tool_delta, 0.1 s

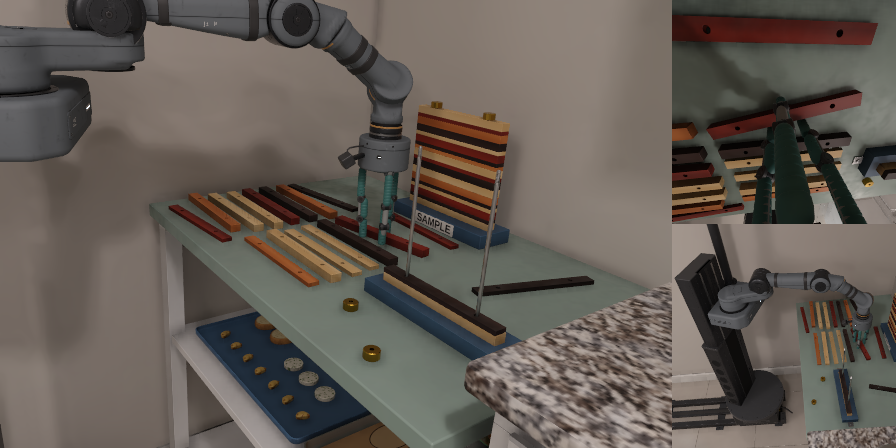R 109 427 1149, 0 100 -1, 96 0 -26, 44. Base. Camera 442, 2 34 94, 100 -5 0

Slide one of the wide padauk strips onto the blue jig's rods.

R500500499500500500481 B500500500
